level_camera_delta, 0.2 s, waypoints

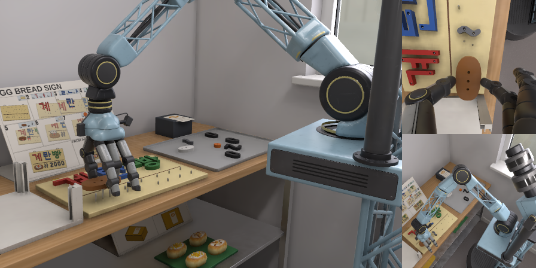R -248 411 1107, 0 100 0, 72 0 -69, 54, tips 0 -41 176, 30 103 172, 0 36 178, -30 102 172. Camera 490, 1 25 97, 100 -3 0

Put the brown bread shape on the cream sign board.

R503503499501499501486t500504500i500501500m500493498r500501500
